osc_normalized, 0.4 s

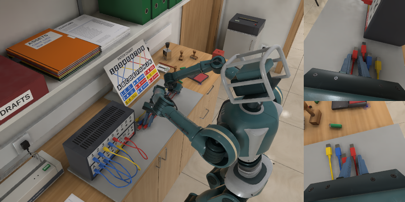R 593 -217 30, 9 -52 -85, -98 -18 1, 21. L 529 135 31, -12 63 -77, 98 18 -1, 21. Base. Camera -223 889 1150, 52 -54 -66, -73 -68 0

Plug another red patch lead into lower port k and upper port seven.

[0.010, -0.061, 0.000, 0.000, 0.000, 0.000, 0.63, -0.008, 0.032, 0.000, 0.000, 0.000, 0.000, 0.62, 0.000, 0.000, 0.000]
